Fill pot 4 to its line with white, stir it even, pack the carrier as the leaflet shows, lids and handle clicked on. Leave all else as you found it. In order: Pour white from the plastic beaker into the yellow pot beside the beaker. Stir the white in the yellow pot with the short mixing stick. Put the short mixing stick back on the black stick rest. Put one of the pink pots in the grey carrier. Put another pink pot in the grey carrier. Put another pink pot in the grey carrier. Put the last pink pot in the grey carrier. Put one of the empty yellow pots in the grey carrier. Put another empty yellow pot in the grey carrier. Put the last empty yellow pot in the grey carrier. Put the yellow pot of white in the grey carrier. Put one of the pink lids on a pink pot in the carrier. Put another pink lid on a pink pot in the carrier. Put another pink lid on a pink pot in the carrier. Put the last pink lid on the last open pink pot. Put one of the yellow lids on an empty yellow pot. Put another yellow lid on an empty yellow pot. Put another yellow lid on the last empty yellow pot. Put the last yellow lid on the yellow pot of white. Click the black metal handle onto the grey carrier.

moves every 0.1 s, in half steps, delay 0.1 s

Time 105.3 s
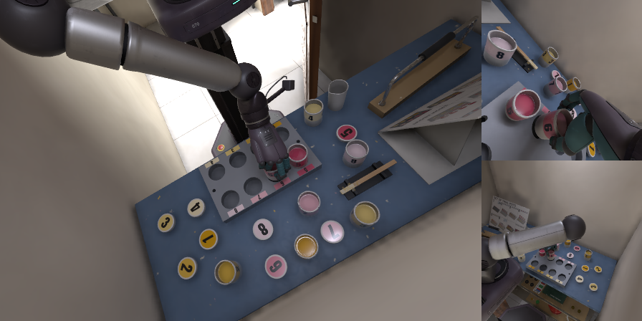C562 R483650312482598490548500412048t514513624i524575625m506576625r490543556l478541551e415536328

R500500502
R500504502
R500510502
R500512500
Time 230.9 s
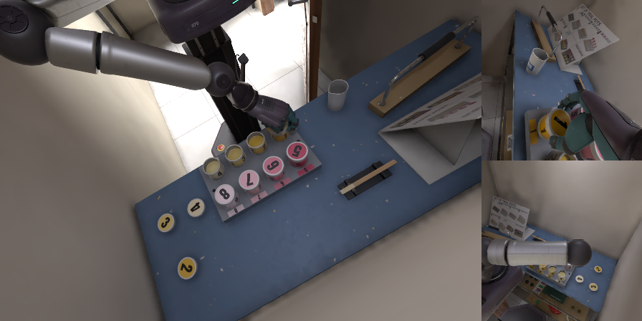C562 R488652344500600500597500477050t515514624i524579626m506579625r490543556l478542551e393545338

hold
R500502502
R500506502
R499512504
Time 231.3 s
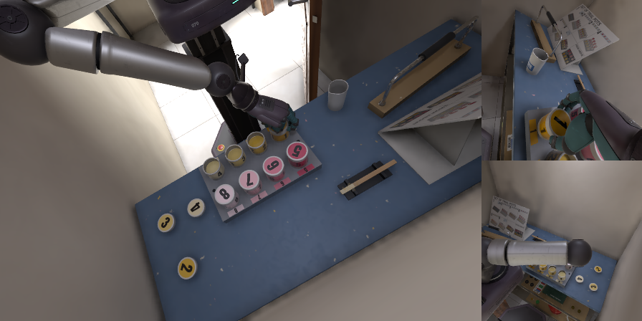C562 R488652344500600500597500477050t515514624i524579626m506579625r490543556l478542551e393545338

R499516504
R500520502
R498524502
R498526502
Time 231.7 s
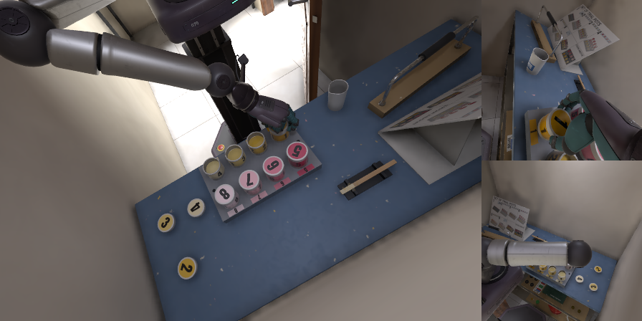C562 R488653344500600500597500477050t515514624i524579626m506579625r490543556l478542551e393546338

R498530502
R500500500500500500500
R502490500
Rt502531492
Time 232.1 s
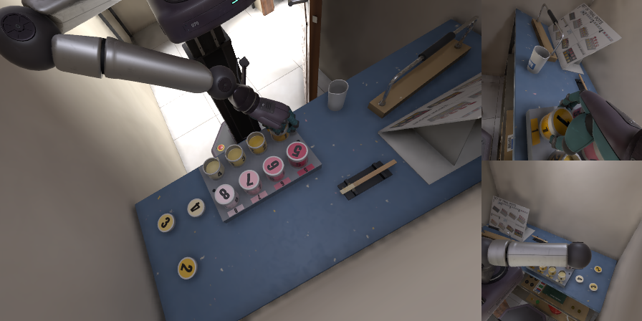C562 R488655344500600500597500477048t515515624i525578626m506578624r490543556l478542551e393548338

hold
hold
hold
R497496504t501524496i498487498m500489498
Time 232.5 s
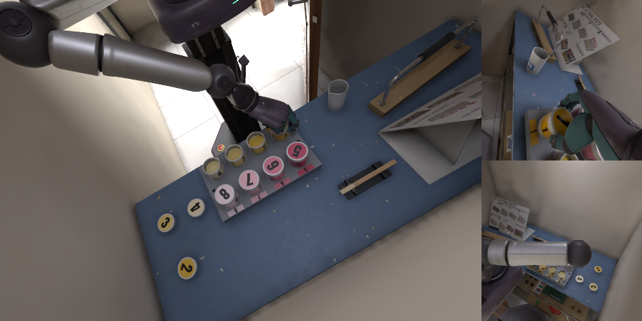C562 R489653344500600500597500477048t515516624i525578626m506578625r490543556l478542551e393546338

Rt500508499i499496499m500496499
R497496504t500499500i500501500m500501500
Rt500497500i500503500m500503500
Rt500496500i500505500m500505500
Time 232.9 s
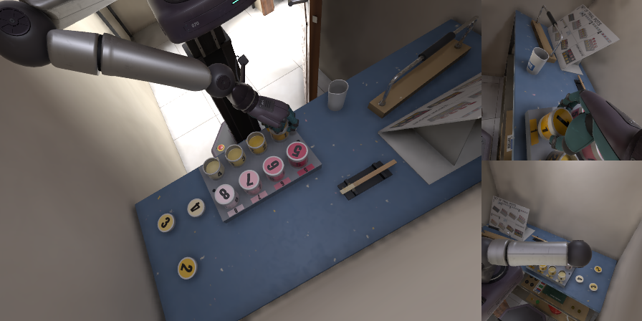C562 R488653344500600500597500477050t515514624i525579626m505580625r490543556l478542551e393546338

Rt500485500i499515500m500516500r500498504l500499504
Rm501516500l500499503
Rt500492500i499507500m501507500r500498507l501498506
Rt500499500m501499500l500499503
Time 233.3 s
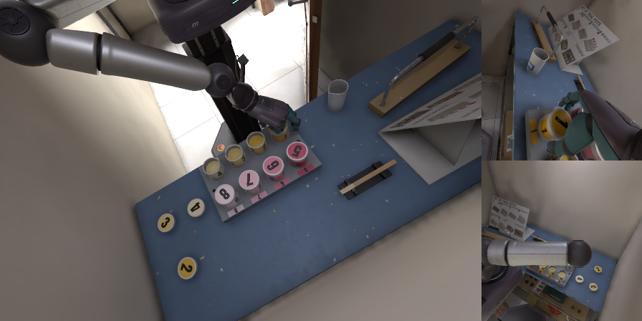C562 R488653344500600500597500477077t515501625i524593626m506594625r490541559l478541553e393546338

R500484502t500496500i500504500m500502500r500500504l500500503
R500458502r500500502l500500502
R490432490500504500500r500500502
R475414469500508502500r500500502
